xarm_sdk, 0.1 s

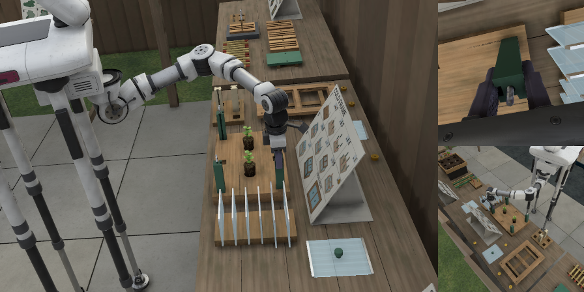R 732 -307 146, 1 0 -100, -25 -97 0, 28. Base. Camera 363 -1466 1058, 13 82 -56, 97 -23 -11
arm.set_servo_cartesian([732.4, -307.1, 145.8, -179.9, -0.6, -14.8])
arm.set_gripper_position(214)
base.move(0.0, 0.0, 0.0)

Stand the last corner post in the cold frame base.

arm.set_servo_cartesian([732.5, -307.1, 137.2, -179.9, -0.5, -14.8])
arm.set_gripper_position(0)
base.move(-0.1, 0.1, 0.0)
